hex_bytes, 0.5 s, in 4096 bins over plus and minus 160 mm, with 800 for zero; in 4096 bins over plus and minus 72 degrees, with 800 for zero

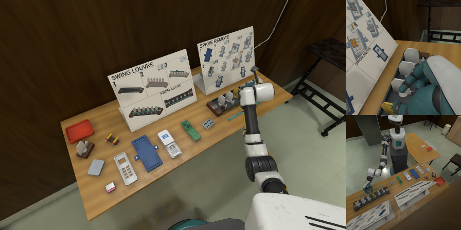R 398 643 692, -36 73 58, 85 1 53, 6, tips 15 32 124, 15 62 125, 6 43 74, -10 40 66, -21 39 59. Base. Camera 768, 1 79 61, 100 -1 0

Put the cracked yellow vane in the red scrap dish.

7617F99F2800800800EEC8018197FD8047F67FF800800800800800800800800800800800800
